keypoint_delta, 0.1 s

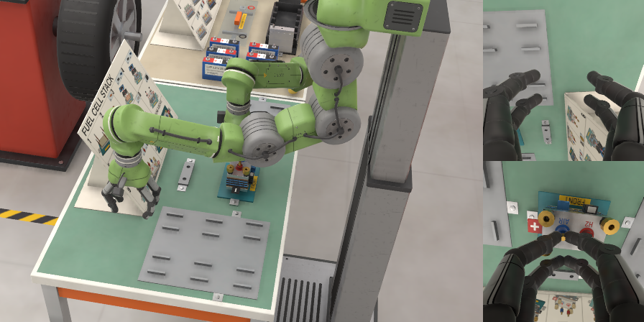R 43 1200 1349, 0 100 0, -1 0 -100, 1, tips 19 -9 146, 18 9 147, -18 6 145, -18 -5 146. L -203 1162 1101, 0 100 0, -98 0 21, 60, tips 18 38 147, 18 -38 146, -18 -38 146, -18 38 147. Base. Camera 1296, 3 67 74, 100 -5 0

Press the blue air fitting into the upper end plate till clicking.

R500503501500500496500500505t500509496i500484492m500489495r500511495 L500500500495500502504500500t500500500i500499500m500500500r500501500 B500500500
